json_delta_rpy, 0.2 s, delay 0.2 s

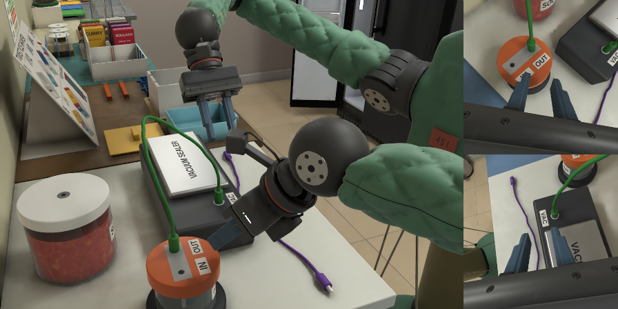R 596 -244 178, 16 61 -78, 96 -28 -3, 32. L 738 -24 144, 27 -58 -77, -95 -31 -9, 32. Camera 1015 383 539, -51 -72 -48, -82 58 -1

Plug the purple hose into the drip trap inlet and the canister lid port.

{"right": {"position": {"x": -23.6, "y": -22.9, "z": -4.9}, "rotation": {"roll": -10.1, "pitch": 3.7, "yaw": -0.1}, "grip": 0.70}, "left": {"position": {"x": -24.1, "y": 7.7, "z": -12.9}, "rotation": {"roll": 11.0, "pitch": 1.4, "yaw": -3.3}, "grip": 0.36}}
